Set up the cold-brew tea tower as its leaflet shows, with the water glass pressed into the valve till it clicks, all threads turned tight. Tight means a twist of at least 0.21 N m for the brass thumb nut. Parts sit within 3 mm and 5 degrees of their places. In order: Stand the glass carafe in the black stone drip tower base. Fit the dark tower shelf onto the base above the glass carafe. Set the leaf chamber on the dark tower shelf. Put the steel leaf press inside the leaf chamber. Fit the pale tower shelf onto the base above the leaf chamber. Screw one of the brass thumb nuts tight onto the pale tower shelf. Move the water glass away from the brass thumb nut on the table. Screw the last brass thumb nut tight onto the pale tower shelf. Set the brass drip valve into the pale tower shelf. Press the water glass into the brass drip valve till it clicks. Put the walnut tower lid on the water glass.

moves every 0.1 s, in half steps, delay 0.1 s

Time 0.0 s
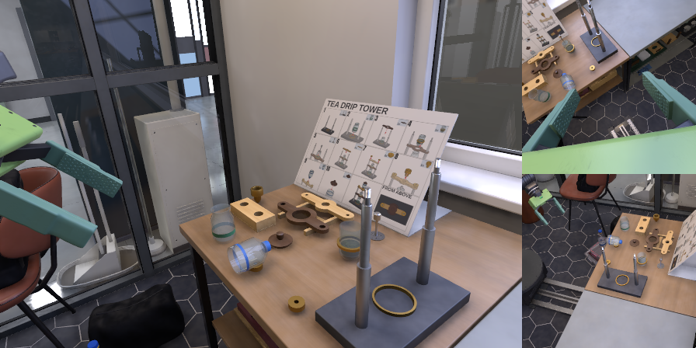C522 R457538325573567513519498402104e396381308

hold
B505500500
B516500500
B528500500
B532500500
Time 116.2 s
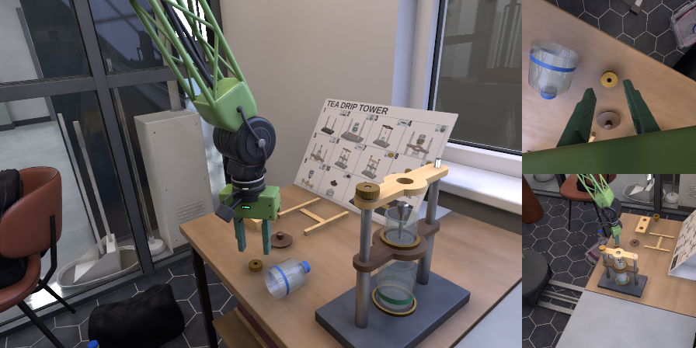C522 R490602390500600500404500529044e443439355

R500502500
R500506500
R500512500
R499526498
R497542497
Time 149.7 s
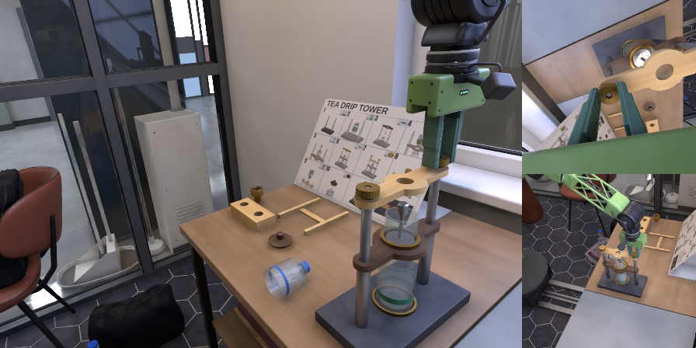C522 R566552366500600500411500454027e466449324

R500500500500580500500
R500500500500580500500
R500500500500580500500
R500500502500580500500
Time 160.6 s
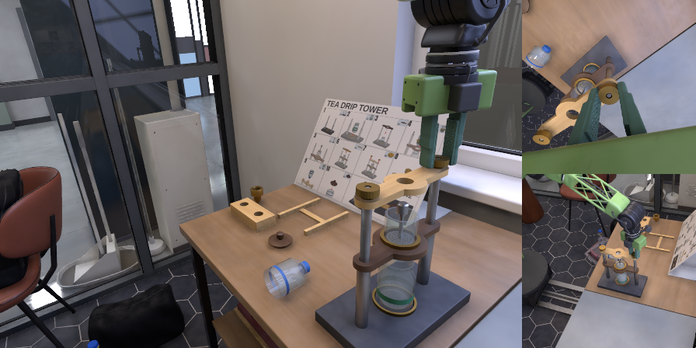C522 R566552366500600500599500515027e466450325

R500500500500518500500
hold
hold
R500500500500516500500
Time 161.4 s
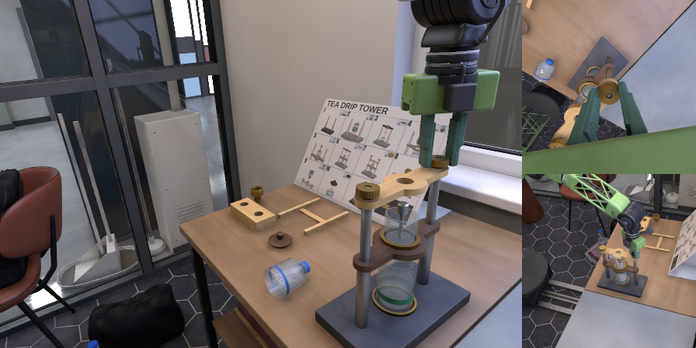C522 R566552366500600500600500495028e466450325

hold
hold
R500500500500504500511
hold
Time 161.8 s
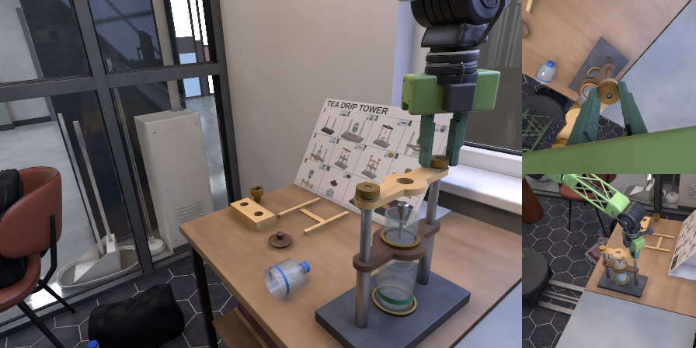C522 R566552366500600500600500492028e466450325

R500500500500502500500
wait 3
R500498500
R500492500
R498482501
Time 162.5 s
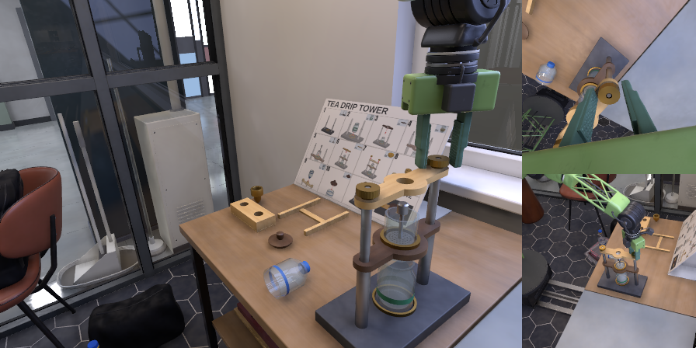C522 R566552366500600500600500491039e466450325

R494472507
R485466521502500500500
R475468535506500499500
R461480554509500498500
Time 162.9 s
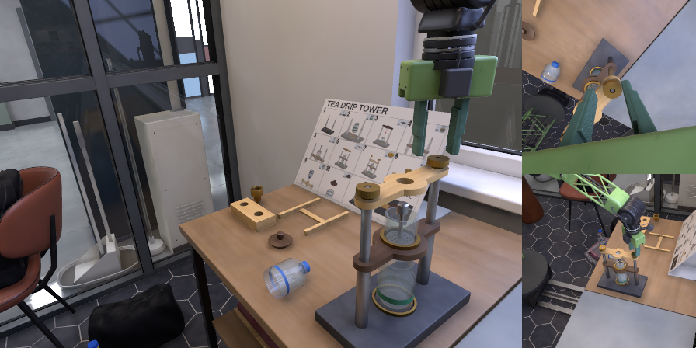C522 R565546368500600501600500491039e464446325

R449490568511500498515
R440496580510500500500
R440500582512500501500
R439506584513500499500
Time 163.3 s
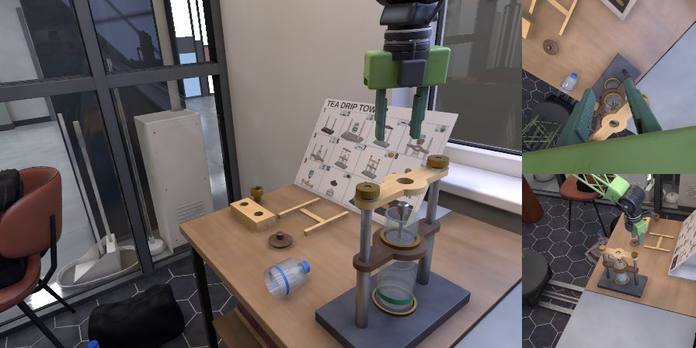C522 R554543383501600508600500491052e457438331

R440516582513502499500
R442528581513502499500
R445536575513500499500
R445544575515500499500
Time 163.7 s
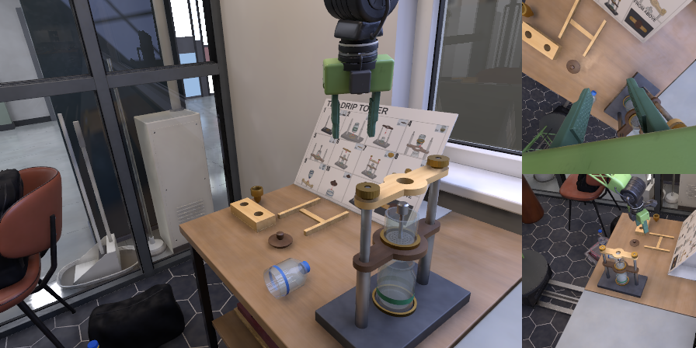C522 R540547401502599517599500490054e449434339

R446548574515500499500
R446550574513500499500
R446550574513500499500
R445550575513500499500
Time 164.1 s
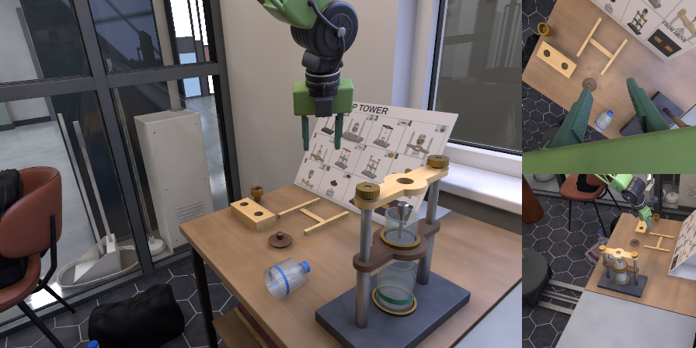C522 R528558418503596527599500490054e445435347

R448550574513502499500
R446552574513500499500
R446552574513500499500
R446550574513500499500
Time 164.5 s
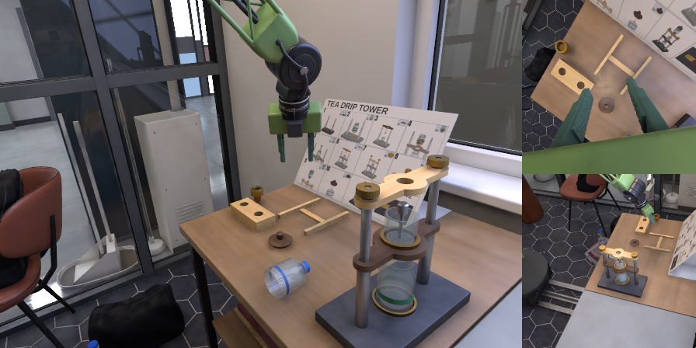C522 R516569435504593536599500489054e441439357

R446548574515500497500
R446550574515502499500
R446550574513502499500
R448548572513500499500
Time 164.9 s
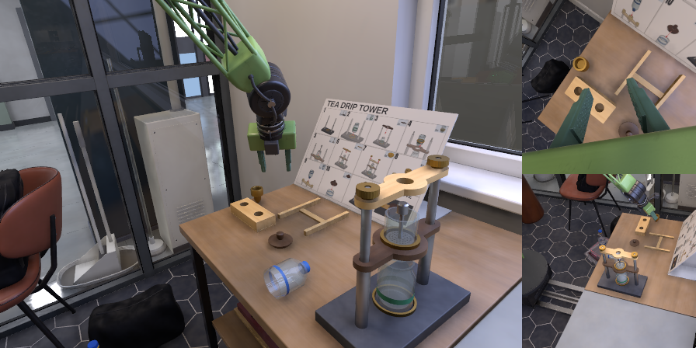C522 R504580451505589545599500489054e437445367

R451546569513500499500
R460538556511500498500
R468528542507500497500
R480516524504500499500
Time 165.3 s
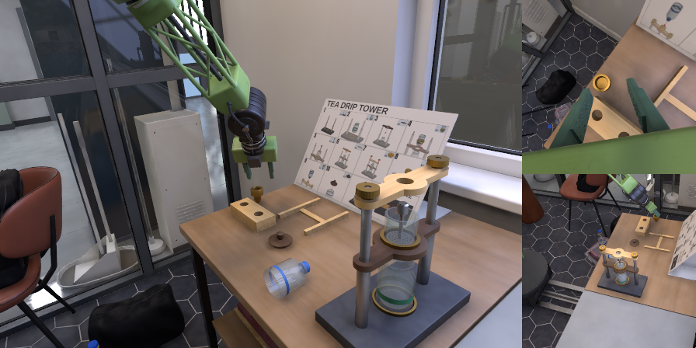C522 R494589465506586551599500489054e433453376

R491508512
R497502505502500500500
hold
hold
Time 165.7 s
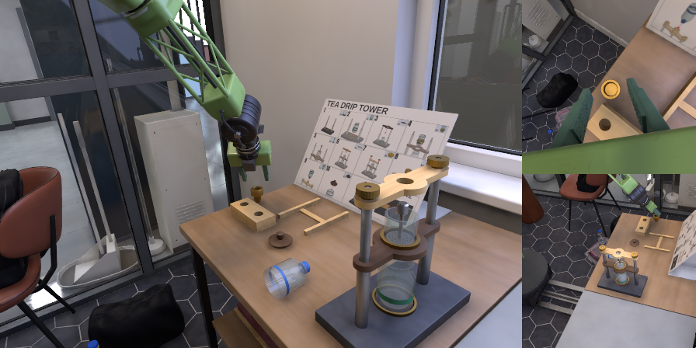C522 R490593469506584554599500488054e432455379

hold
R500504500
R500512502
R501530504
R501544506
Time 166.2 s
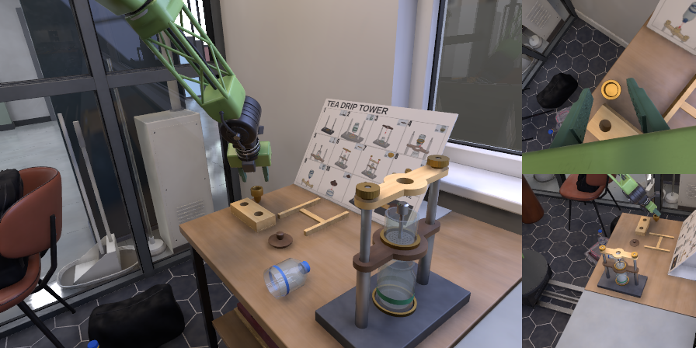C522 R490594470506584554599500489054e432456379

R501546506
R501536506
R501522504
R500512502
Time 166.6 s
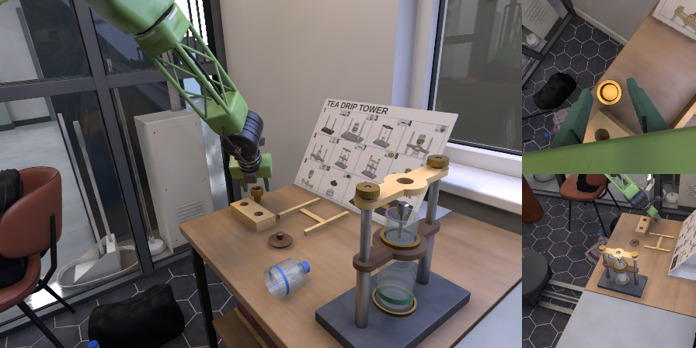C522 R490603471506584554599500489054e433463382

hold
hold
hold
R500500500500500500473
hold
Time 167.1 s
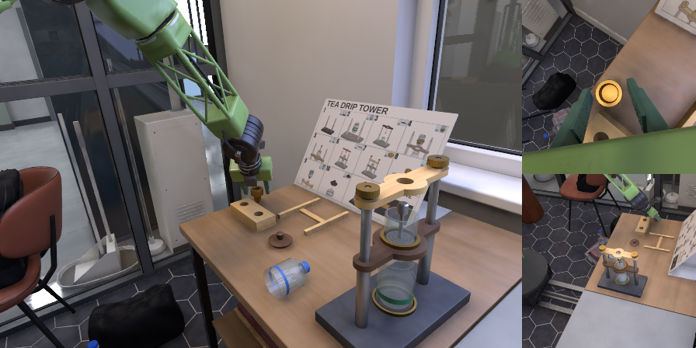C522 R490604471506584554599500489054e434464382

hold
hold
hold
hold
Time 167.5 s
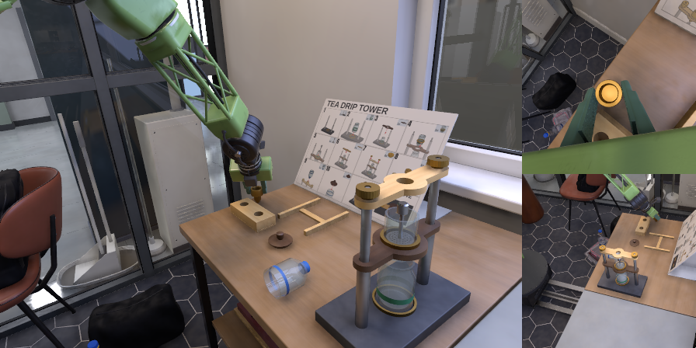C522 R490604471506584554599500489037e434464382

hold
hold
R500496500
R500490500
R500476498
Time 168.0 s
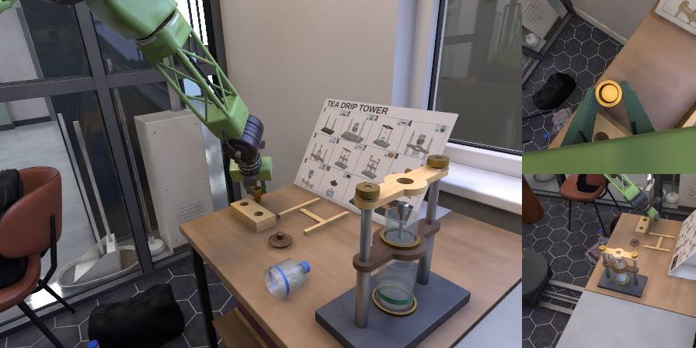C522 R490604471506584554599500489037e433464382

R503462497
R508448485
R515440473500502500500
R526436453500504500500
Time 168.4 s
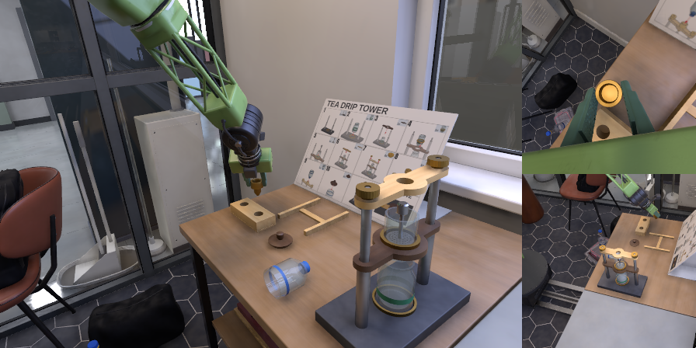C522 R491597470506584554599500489037e433458380

R534440436500504500500
R541440423500504500500
R542440419500506500500
R542442417500506502500
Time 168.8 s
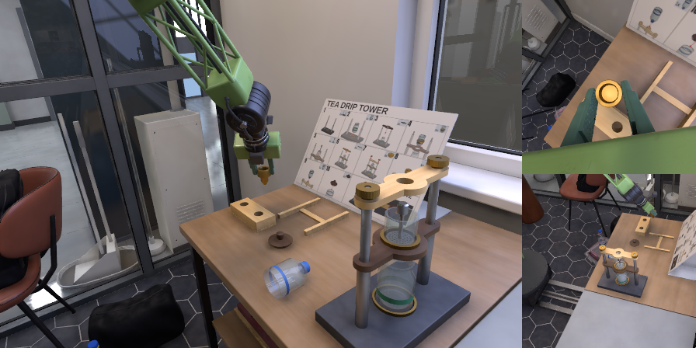C522 R498583457508584554599500485037e435445369

R544442418500506502500
R544442418500506500500
R542442419498506500500
R542442419498506500500
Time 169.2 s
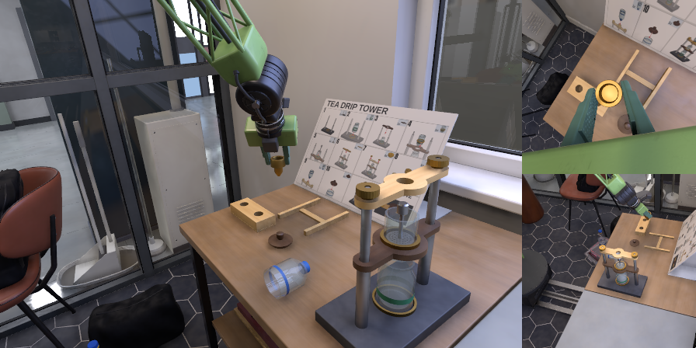C522 R508569438511583554598500480037e438433355

R544442418500506500500
R544442416500506500500
R542442417500506500500
R542442419500506500500
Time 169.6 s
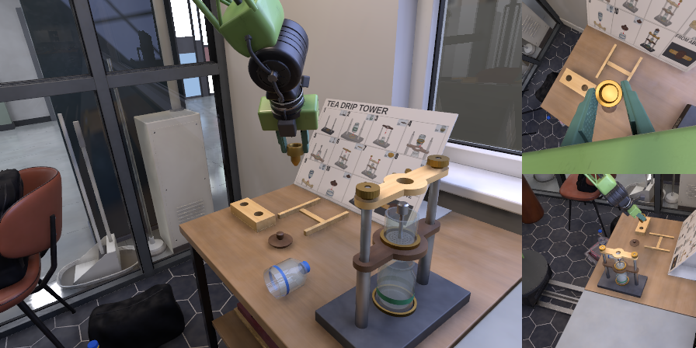C522 R518556420513584553597500476037e440423341

R543440420500506500500
R544444418500506502500
R544448418500506500500
R545458414500506500500
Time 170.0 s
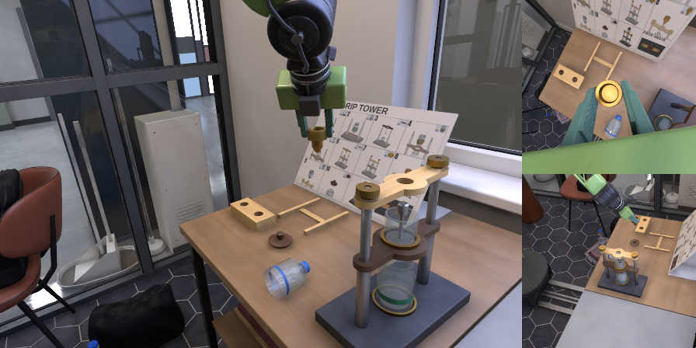C522 R527543402515584553596500471037e440414328

R545470412498506500500
R548482409498506500500
R549492407500506500500
R549500407500506500500
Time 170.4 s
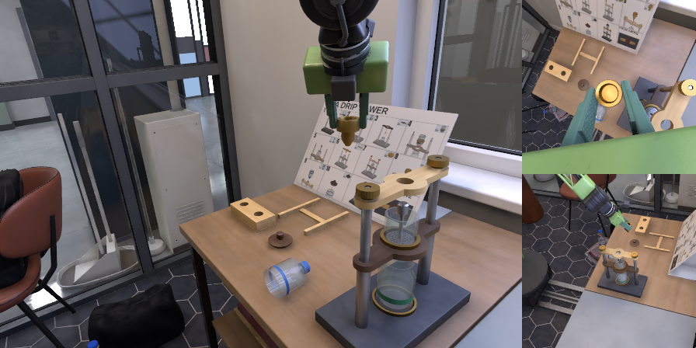C522 R537536382518584551594500467037e443411315

R548502411500506500500
R540500425500504500500
R530500441500502500500
R519498463500502500500
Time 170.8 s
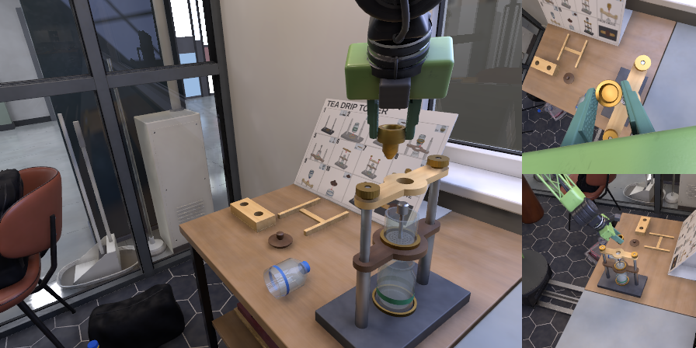C522 R548536363520584551593500463037e448412304

R510500482
R503500495
hold
hold
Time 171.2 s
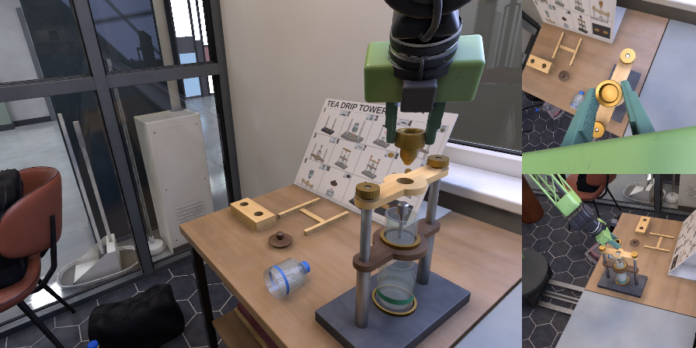C522 R550536357520584551593500463037e450413301

hold
R500502500
R500508500
R500514502
R500518502500502500500
R498520500
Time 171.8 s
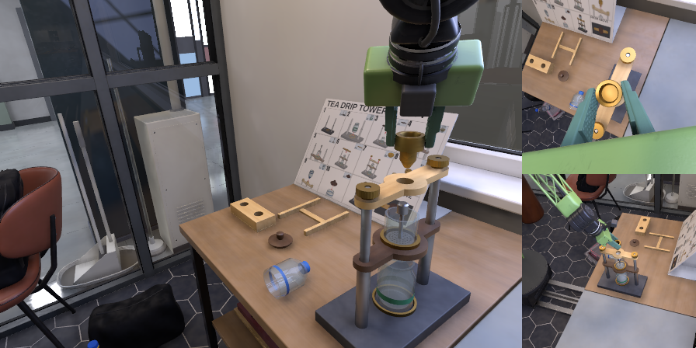C522 R550538358520584551593500462037e450413301

R498522500
R500524500
R500524500
R500524500
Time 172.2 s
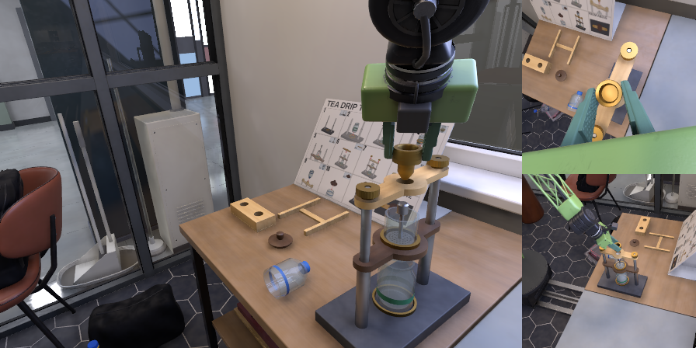C522 R550543358521584550592500462037e452416302

R500522500
R500520500
R500516500
R500512500
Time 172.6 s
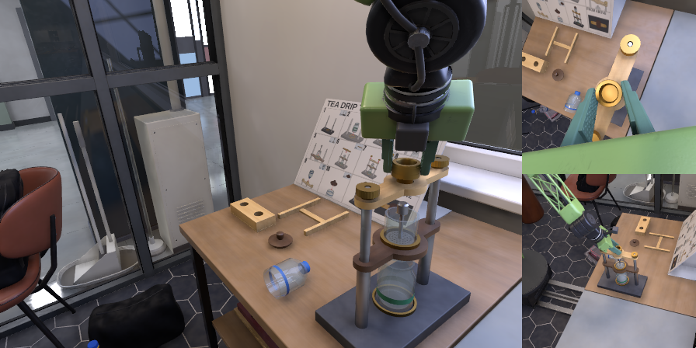C522 R550548358521584550592500462037e454418302

R500508500
hold
hold
R500502500500500500511
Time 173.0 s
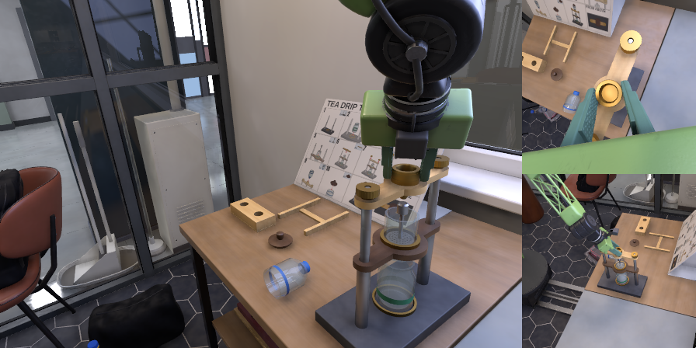C522 R550550358521584550592500462037e454419302

hold
R500500500
hold
hold
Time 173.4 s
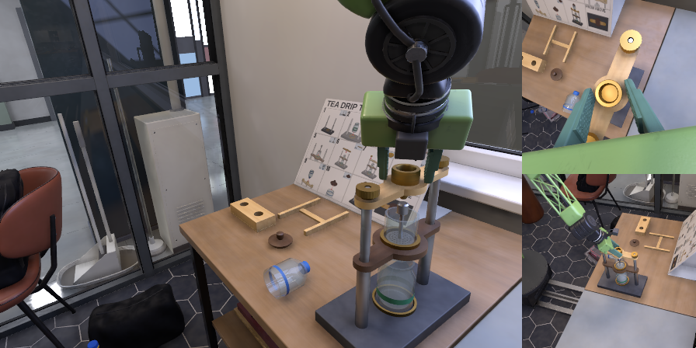C522 R550550358521584550592500462048e455419302

hold
R500498500
R499492498
R495482495499498498500
R491472494495494495500
R480470497488484491500
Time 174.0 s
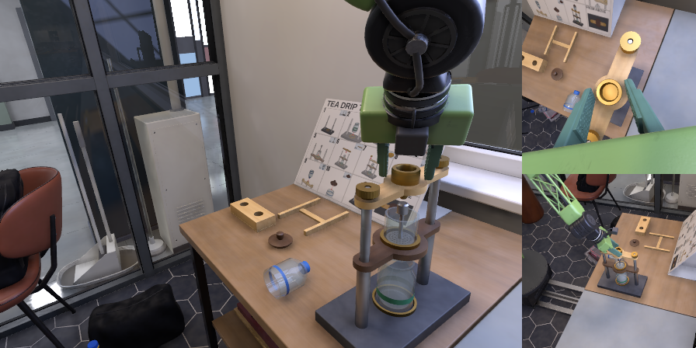C522 R550549357521584550592500462048e453418302

R469472501479472483500
R455484508468456472500
R448498512461442466532
R447514516457434465500
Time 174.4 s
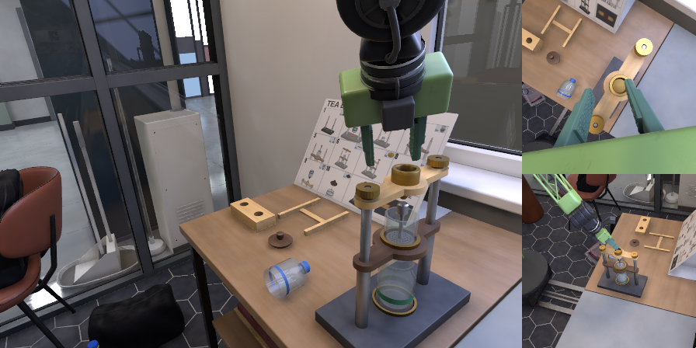C522 R543543357523588541597482485048e446410305

R451528515457430465500
R455542516459428466500
R458556515458428468500
R455566516462430470500
